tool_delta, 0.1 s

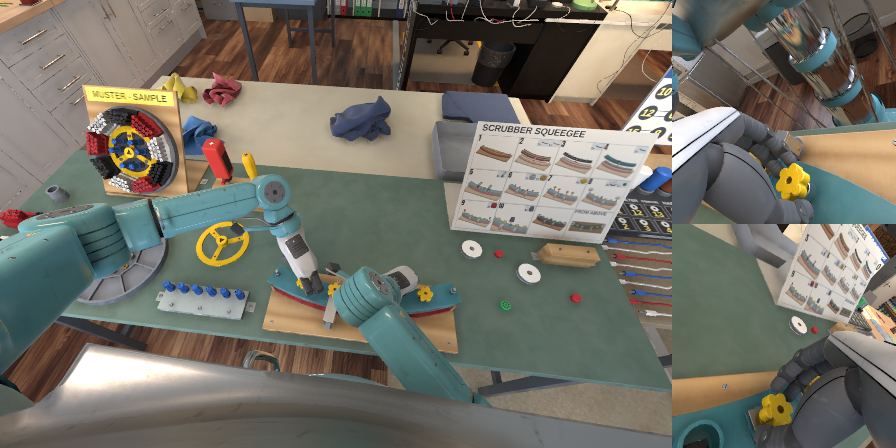R 124 590 224, 3 100 2, 83 -4 56, 35, tips 16 22 124, 24 71 125, 6 72 125. L -72 591 260, 2 100 -2, -61 3 79, 35, tips 15 -23 124, 24 -74 125, 6 -72 124. Base. Camera 682, 0 82 58, 100 0 0

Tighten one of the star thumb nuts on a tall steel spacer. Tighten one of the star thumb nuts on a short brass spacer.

R501500500500500499502t499499500i500501500m500500500 L500500500500500500501t500501500i500501500m500499501 B500500500
